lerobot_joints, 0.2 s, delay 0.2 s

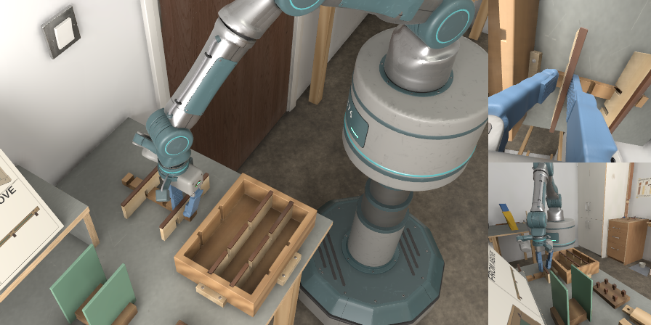R joints -16 56 86 -1 37 150, 628 171 51, 0 -1 -100, 73 -68 1, 20. Torso joints 279. Base. Camera 622 953 1151, -11 -62 -78, -98 18 0
{"j1.pos": -16.2, "j2.pos": 56.5, "j3.pos": 86.3, "j4.pos": -0.8, "j5.pos": 37.0, "j6.pos": 150.1, "grip.pos": 22, "t1.pos": 278.9, "forward.pos": 0.0, "left.pos": 0.0, "turn_left.pos": 0.0}

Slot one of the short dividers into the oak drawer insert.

{"j1.pos": -16.3, "j2.pos": 56.9, "j3.pos": 86.4, "j4.pos": -0.9, "j5.pos": 36.4, "j6.pos": 150.2, "grip.pos": 22, "t1.pos": 279.0, "forward.pos": 0.0, "left.pos": -0.1, "turn_left.pos": 0.0}
